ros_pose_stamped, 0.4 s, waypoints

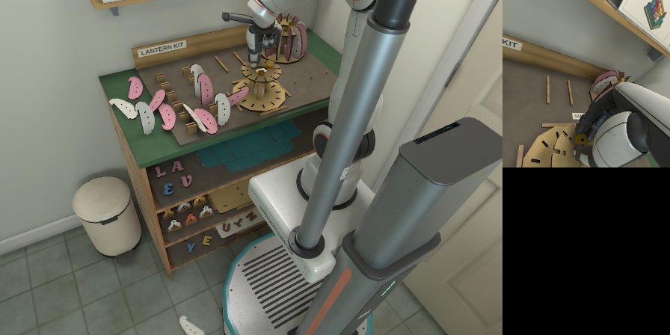R 596 -66 1012, 0 1 -100, 83 -56 -1, 14, tips 22 48 177, 34 83 178, 9 83 178, -14 61 80, -31 59 72. Base. Camera -336 526 1699, 55 -37 -75, -49 -87 7
pose: {position: {x: 0.5958, y: -0.0656, z: 1.0117}, orientation: {x: -0.884, y: -0.468, z: -0.003, w: 0.006}}
gripper: {position: 0.0140}
thumb: {thumb_x: 0.0222, thumb_y: 0.0478, thumb_z: 0.1767}
index: {index_x: 0.0344, index_y: 0.0832, index_z: 0.1783}
middle: {middle_x: 0.0095, middle_y: 0.0830, middle_z: 0.1778}
ring: {ring_x: -0.0141, ring_y: 0.0611, ring_z: 0.0796}
little: {little_x: -0.0311, little_y: 0.0594, little_z: 0.0723}
base: {forward: 0.0000, left: 0.0000, turn_left: 0.000}

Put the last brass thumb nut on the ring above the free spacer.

pose: {position: {x: 0.5961, y: -0.0662, z: 1.0101}, orientation: {x: -0.989, y: -0.149, z: 0.000, w: 0.004}}
gripper: {position: 0.0000}
thumb: {thumb_x: 0.0224, thumb_y: 0.0594, thumb_z: 0.1735}
index: {index_x: 0.0327, index_y: 0.0760, index_z: 0.1762}
middle: {middle_x: 0.0094, middle_y: 0.0789, middle_z: 0.1764}
ring: {ring_x: -0.0143, ring_y: 0.0615, ring_z: 0.0793}
little: {little_x: -0.0305, little_y: 0.0593, little_z: 0.0723}
base: {forward: 0.0001, left: -0.0001, turn_left: 0.000}
